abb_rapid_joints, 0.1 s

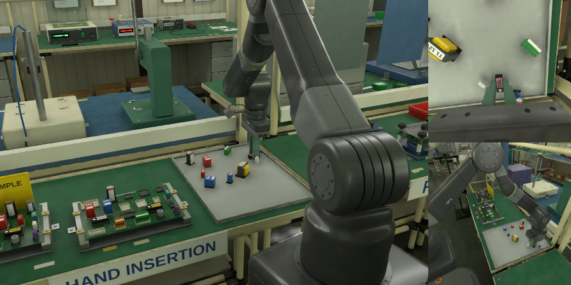R joints 17 62 69 0 49 -94, 612 -232 23, 0 1 -100, 98 -22 0, 14. Torso joints 497. Camera -296 487 588, 77 -48 -42, -53 -85 -1
MoveAbsJ [16.6,62.1,69.2,0.3,48.8,-94.0], vmax, fine, tool0;
g_MoveTo 13.9;
Set_torso [496.9];

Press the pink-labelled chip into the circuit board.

MoveAbsJ [16.6,61.9,69.4,0.2,48.6,-93.4], vmax, fine, tool0;
g_MoveTo 0.0;
